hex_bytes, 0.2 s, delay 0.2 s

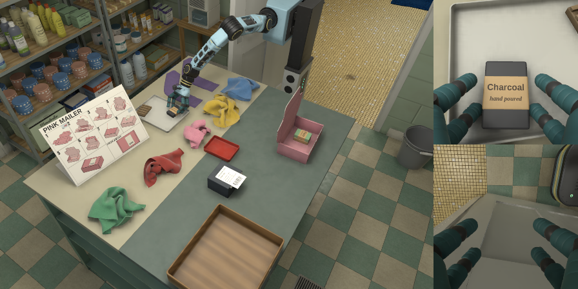R 707 1161 2434, 0 100 0, -52 0 -85, 57, tips 18 -37 131, 19 36 131, -19 37 131, -19 -37 131. L -215 1201 1401, -41 79 -47, -76 0 65, 60, tips 19 38 131, 19 -38 131, -19 -34 131, -19 35 131. Base. Camera 1233, 1 73 69, 100 -1 0

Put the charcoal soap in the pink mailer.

8008008008008008007C580080080080080080080080080080080080081380181A81666D7FC759800800800800800800800800800800800800800800800
